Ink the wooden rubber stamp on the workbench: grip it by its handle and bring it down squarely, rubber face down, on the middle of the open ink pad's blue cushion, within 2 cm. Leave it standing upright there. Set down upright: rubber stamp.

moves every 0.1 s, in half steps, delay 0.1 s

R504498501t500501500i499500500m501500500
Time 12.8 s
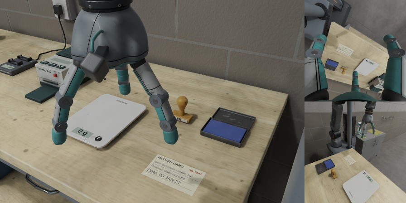C532 R488558333500600500415500552142t500418647i571541647m429541647e565499314

R506500507t500503501i496498501m504498501
R509502516t500509503i488493504m512493504
R516506536t500504500i497498500m503498500
R524512559t500502499i499499499m501499499
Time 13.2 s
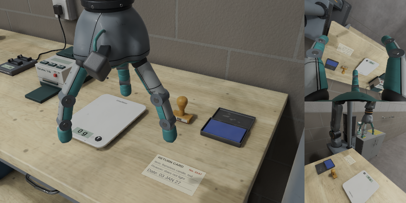C532 R489558335500600500415500552134t500423648i564537649m436537649e565499314

R532518582t500500498i501501498m498501498
R537522596t500503499i499500498m501500498
R541522607i498499499m502499499
R544524612t500506500i496498500m504498500
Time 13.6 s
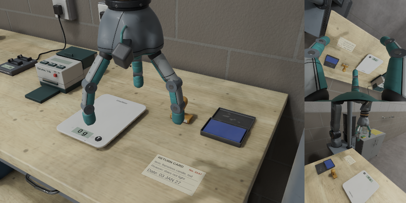C532 R494562349500600500415500552131t500426647i563537647m436537647e566499318

R544526617t500504500i496497500m504498500
R544526617t500504500i495497500m505497500
R542526616t500505500i498499500m502499500
R543526614t500507501i490494501m510494501
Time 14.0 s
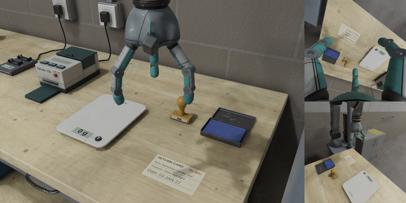C532 R501567371500600499415500552120t500431647i559534647m441534647e566500325

R543526614t500502500i496498500m504497500
R545526615t500508500i496497500m504497500
R543530614t500507499i498498499m502499499
R542534611t500508499i496498499m504498499
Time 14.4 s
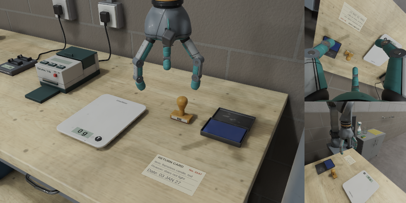C532 R509572392500600499415500552107t500439647i553531647m446531647e564503335

R541540609t500506500i491495500m509495500
R539546602t500507500i495497500m505497500
R534552589t500506500i495497500m505497500
R529556574t500506500i496498500m505497500
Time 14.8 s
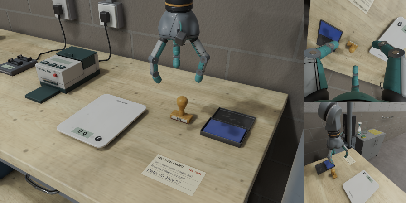C532 R516580411500600499415500552091t500448647i546527647m453527647e563508347

R521558556t500505500i496498500
R515556538t500505500i495497500m505497500
R511546522t500504500i496497500m504497500
R505532509t500505500i496497500m504497500
